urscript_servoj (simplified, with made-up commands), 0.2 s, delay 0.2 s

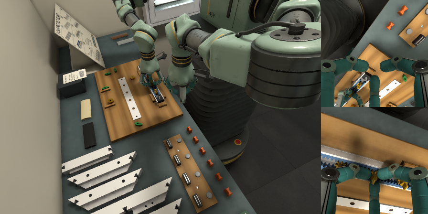R joints 82 24 -101 118 102 -95 48, 395 -57 804, 4 3 -100, 23 97 4, 13, tips 0 -15 133, 13 7 133, -12 7 133. L joints 103 41 -108 135 117 -91 7, 349 162 904, 0 0 -100, 39 92 0, 22, tips 0 19 133, 17 -10 133, -17 -10 132. Torso joints 325. Base. Camera 558 547 1368, -20 -61 -77, -91 40 -8
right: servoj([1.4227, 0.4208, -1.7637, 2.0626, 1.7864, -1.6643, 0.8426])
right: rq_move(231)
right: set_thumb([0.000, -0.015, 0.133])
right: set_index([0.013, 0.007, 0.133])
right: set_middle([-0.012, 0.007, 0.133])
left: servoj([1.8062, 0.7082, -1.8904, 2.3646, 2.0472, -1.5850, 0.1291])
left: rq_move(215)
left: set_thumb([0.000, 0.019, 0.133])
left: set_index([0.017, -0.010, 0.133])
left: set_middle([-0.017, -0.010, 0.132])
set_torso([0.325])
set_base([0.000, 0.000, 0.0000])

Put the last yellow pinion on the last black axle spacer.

right: servoj([1.4176, 0.4209, -1.7650, 2.0589, 1.7809, -1.6626, 0.8398])
right: rq_move(238)
right: set_thumb([0.000, -0.014, 0.133])
right: set_index([0.011, 0.006, 0.133])
right: set_middle([-0.011, 0.006, 0.132])
left: set_middle([-0.016, -0.010, 0.132])
set_base([0.000, 0.000, -0.0001])
